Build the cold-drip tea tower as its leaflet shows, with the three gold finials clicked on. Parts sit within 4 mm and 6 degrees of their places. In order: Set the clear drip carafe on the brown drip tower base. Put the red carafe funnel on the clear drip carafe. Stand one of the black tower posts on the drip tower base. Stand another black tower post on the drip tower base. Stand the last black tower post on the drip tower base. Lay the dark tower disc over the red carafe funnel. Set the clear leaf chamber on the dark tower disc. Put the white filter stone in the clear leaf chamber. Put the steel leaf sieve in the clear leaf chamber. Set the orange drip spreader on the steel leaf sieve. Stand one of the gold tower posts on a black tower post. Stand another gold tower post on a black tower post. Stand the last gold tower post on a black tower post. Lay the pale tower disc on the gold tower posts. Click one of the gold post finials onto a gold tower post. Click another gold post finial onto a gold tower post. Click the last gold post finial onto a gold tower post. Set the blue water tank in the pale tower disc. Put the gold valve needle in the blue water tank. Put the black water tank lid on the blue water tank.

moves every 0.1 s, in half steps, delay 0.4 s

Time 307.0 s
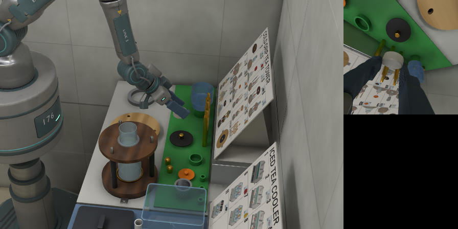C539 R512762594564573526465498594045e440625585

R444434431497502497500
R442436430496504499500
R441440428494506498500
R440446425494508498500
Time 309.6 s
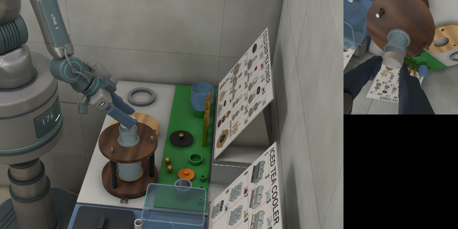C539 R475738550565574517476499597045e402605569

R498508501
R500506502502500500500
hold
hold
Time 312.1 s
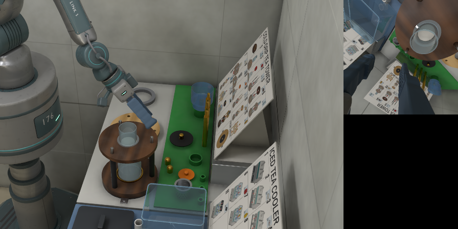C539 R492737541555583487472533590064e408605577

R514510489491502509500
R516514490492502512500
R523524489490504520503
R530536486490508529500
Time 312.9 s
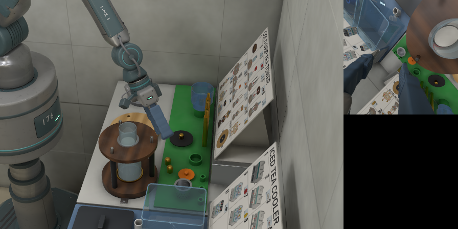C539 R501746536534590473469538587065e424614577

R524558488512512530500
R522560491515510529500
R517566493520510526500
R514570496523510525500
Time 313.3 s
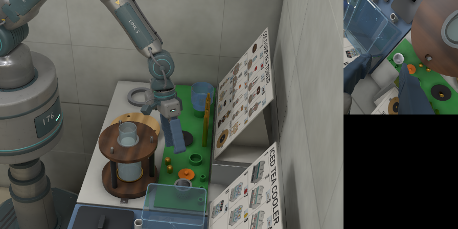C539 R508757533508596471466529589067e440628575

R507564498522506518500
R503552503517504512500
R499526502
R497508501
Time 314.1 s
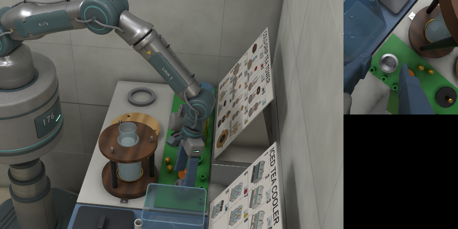C539 R513779532480598494471500596067e456657565

hold
hold
hold
R498496499
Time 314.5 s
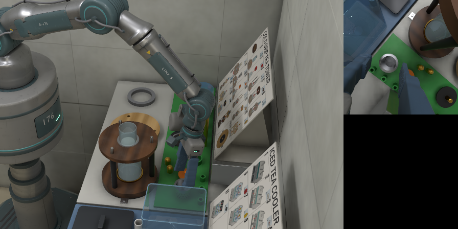C539 R513779532480598494471500596067e456657565

hold
hold
R498498499
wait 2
R498516499
R498532499
R496540499
R499532497
R499526497
R501518496
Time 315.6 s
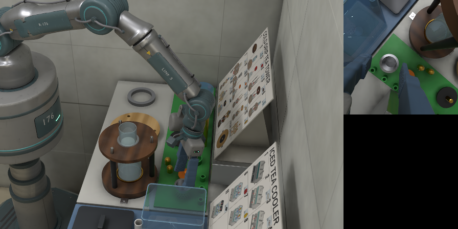C539 R513781532480598494471500596067e457660564

R499510497
hold
hold
R500496500498500499484
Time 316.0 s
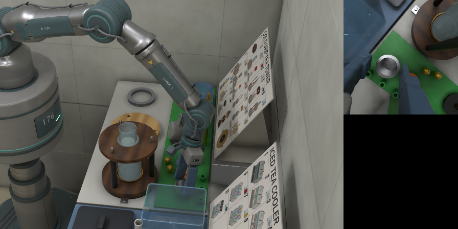C539 R513788531480598494471500596067e459665563

hold
R497498501
hold
hold
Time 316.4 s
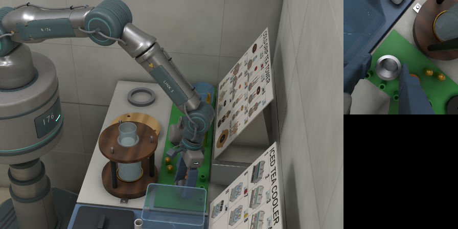C539 R513790531480598494471500596067e459665563

R497498501500500500494
hold
hold
R497476501
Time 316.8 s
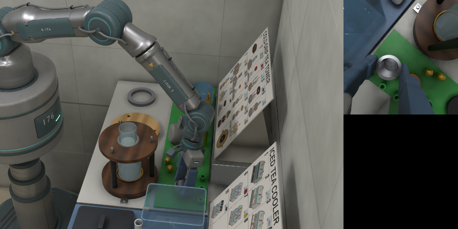C539 R513790531480598493471501596055e459665563

R497450501
R500422500
R496408501
R488398505502498501500
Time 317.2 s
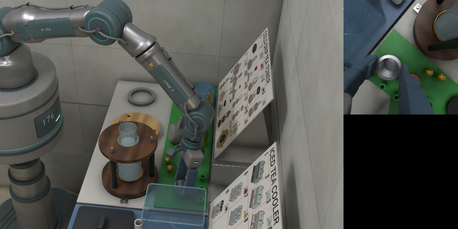C539 R513789531480598493471501596055e458664563

R476396509
R464398514500496500500
R454404519499494502500
R446410524499494502500
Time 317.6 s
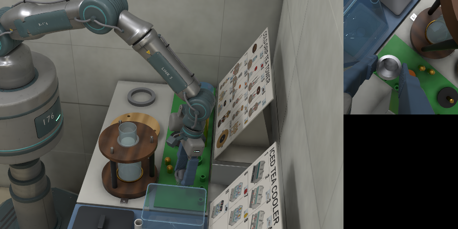C539 R512773531481598493470501596055e453651565

R438416527501496503500
R429422527502494501500
R423428529500494500500
R419436533499494502500
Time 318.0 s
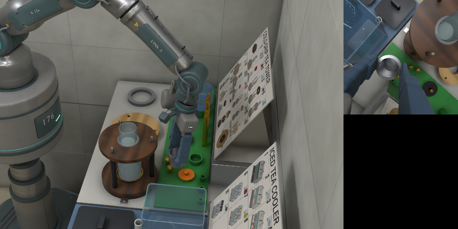C539 R505752534481598493467501594055e443633570

R415444535
R409458537501496503500
R409476536501496503500
R432502528
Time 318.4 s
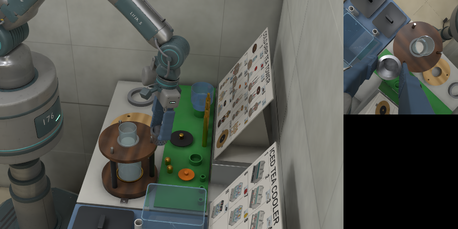C539 R490737540482598492463501593055e428617576

R460522517502498501500
R482522507
hold
R497498501
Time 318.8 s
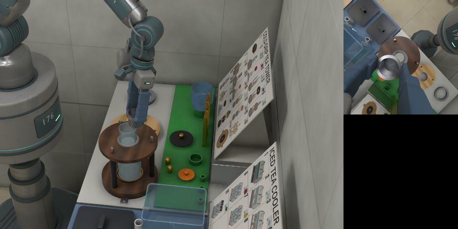C539 R471730547481598491460501592055e415607582

hold
hold
R502502501
R503506503
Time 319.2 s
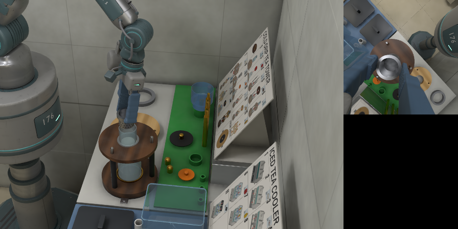C539 R468734549481598492460500591055e415607582

R503510503
R501510503
R497510501
R497510501
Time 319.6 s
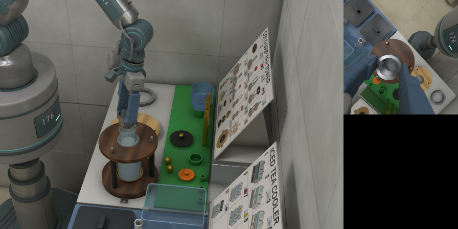C539 R468734549481598492460500591055e416608581

R497516501
R498524499
R498528499
R497528501
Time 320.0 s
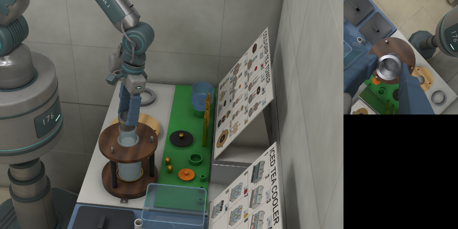C539 R469737549481598492460500591055e417609581

R497522501
R497516501
hold
hold
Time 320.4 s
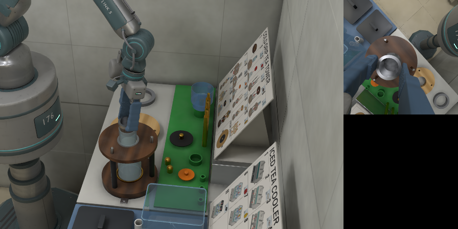C539 R469743549481598492460500591055e421611579

hold
R497498501502500501510
hold
hold
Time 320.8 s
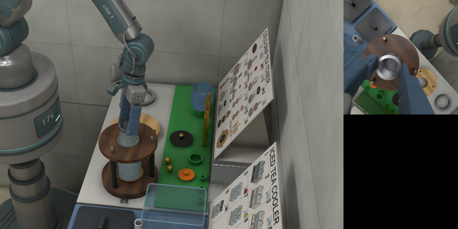C539 R469745549481598492460500591055e422612579

hold
hold
R498494504
R498486505
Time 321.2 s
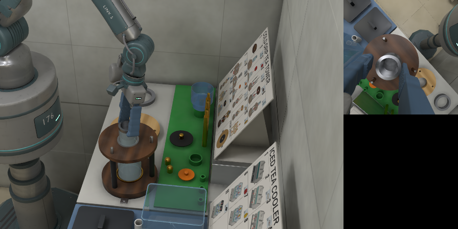C539 R469746549481598493460499591065e422612579

R505460504501500498500
R517440501503502499495
R550458496507504499500
R583496495510504498478
R598530495512506497500
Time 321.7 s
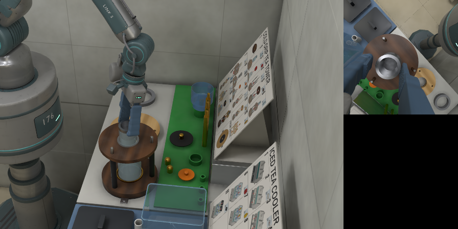C539 R469742550481598493459499591065e420611580

R594548495514506497482
R584560497515506495500
R580566496516508494490
R577572497516508493500
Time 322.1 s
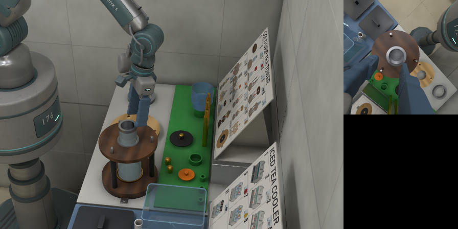C539 R482738549482598498462495592043e428616577

R572578498516508493500
R565584499515508493500
R556588497515506493500
R547594498513506494500
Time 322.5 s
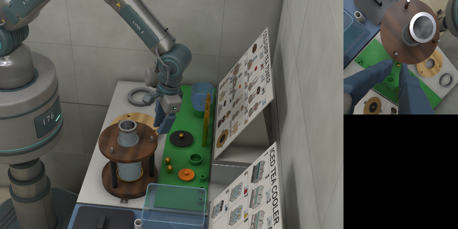C539 R500751548484598510467485593019e442632570

R536594500511506493500
R521580501508504494500
R508560501504504495500
R502532501501502496500
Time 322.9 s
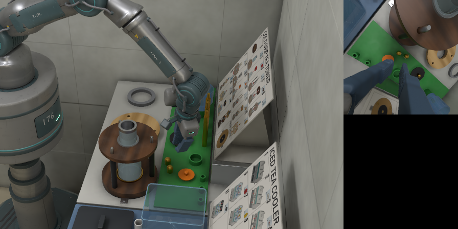C539 R514769547488597522470475592019e453652563

hold
hold
hold
hold
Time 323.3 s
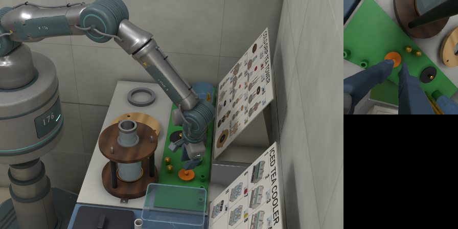C539 R518785547491596527472471592019e457663560

R497512501
R497528501
R497534501
R498528499
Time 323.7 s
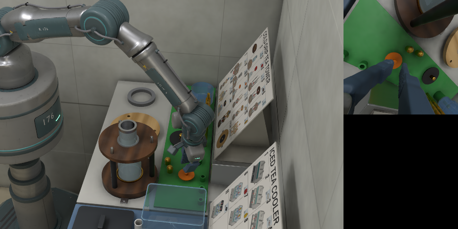C539 R518785547492596528472471592019e457663560

R498520499
R498516499
R500508500
R498502499
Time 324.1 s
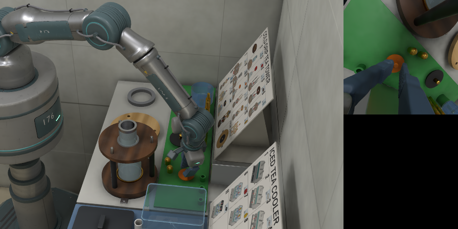C539 R518792547491596528472471592019e458668560

hold
R497498501500500500491
hold
hold
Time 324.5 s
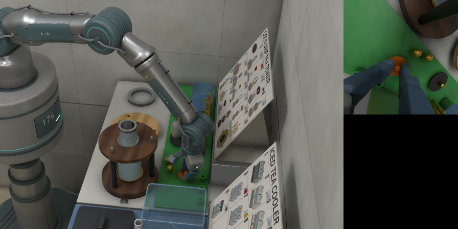C539 R518794547492596528472471592019e459670559

hold
R498498499500500500497
hold
hold
R497498501
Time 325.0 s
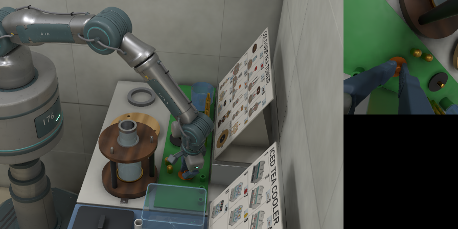C539 R518794547491596528472471592012e459670559

hold
R497494501
R497472501
R497446501
R496418501
R489404501500498500500
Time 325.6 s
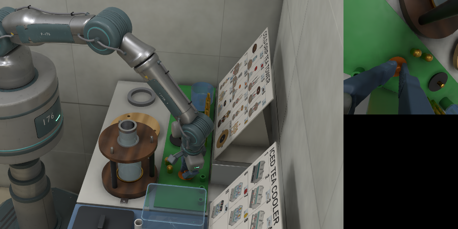C539 R518794547491596528472471592011e459670559

R483394501500496500500
R475394500500494500500
R466394500
R458396499501496503500
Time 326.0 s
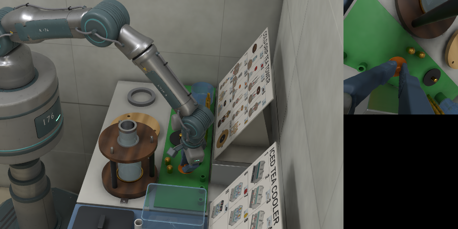C539 R518782547492596527472471592011e455658561

R449400500501494503500
R441406498501494503500
R430414498500494500500
R423420499500494500500
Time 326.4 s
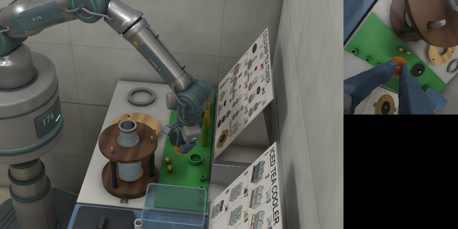C539 R512760547491596527469472591011e446641563

R415430499
R406442497501496503500
R399464498501494503500
R401484498
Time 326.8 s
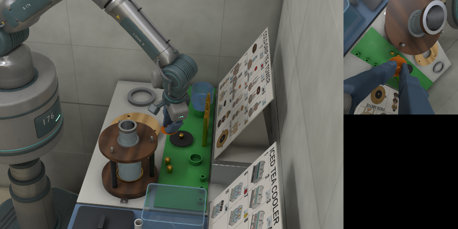C539 R499741546490596527465472589011e433625567

R426512499
R457530499499498502500
R480526500
hold
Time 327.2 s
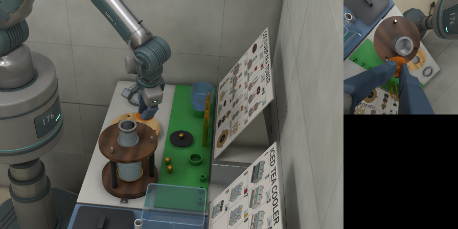C539 R479731546489596526462471588011e419613569

hold
hold
hold
hold
